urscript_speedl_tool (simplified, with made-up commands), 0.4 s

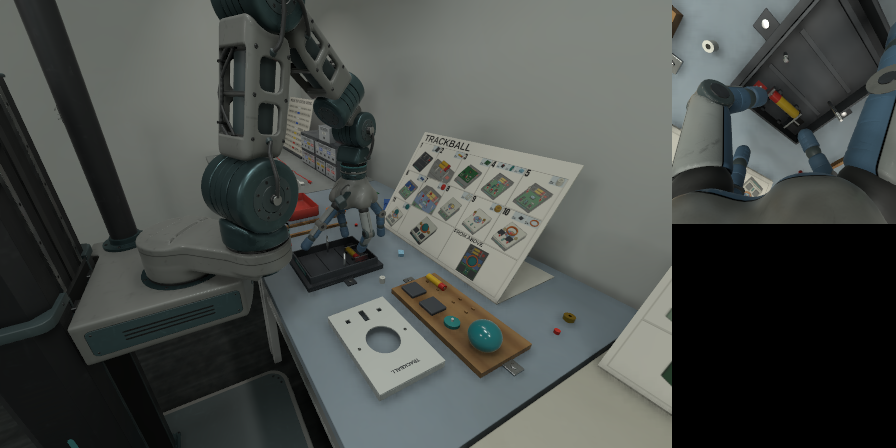R 33 364 649, -1 100 0, -46 -1 89, 59, tips 0 -39 157, 124 0 138, 0 39 157, -82 0 158. Base. Camera 1224, -1 45 90, 100 2 0

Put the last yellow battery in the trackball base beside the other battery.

speedl(in_tool([-0.019, -0.038, -0.031, 0.00, -0.01, 0.01]), a=5)
rq_move(161)
set_thumb([0.000, 0.000, 0.000])
set_index([0.000, 0.000, 0.000])
set_middle([0.000, 0.000, 0.000])
set_ring([0.019, 0.000, 0.000])
set_base([0.000, 0.000, 0.000])
